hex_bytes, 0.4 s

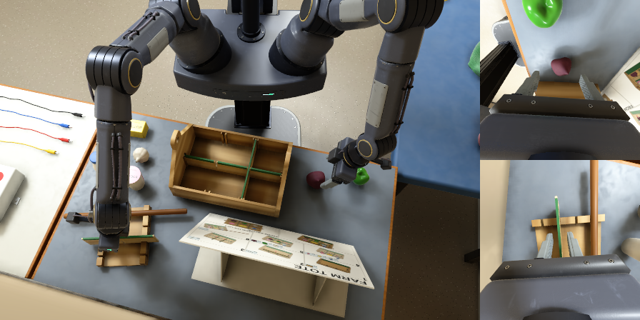R -389 1026 262, -34 94 -1, -4 0 100, 28. L 220 1008 444, -33 94 10, -27 1 -96, 81. Base. Camera 1892, -3 90 43, 100 3 0

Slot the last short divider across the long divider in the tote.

7EE7FB831800800800BE8800800800800800800438800800800
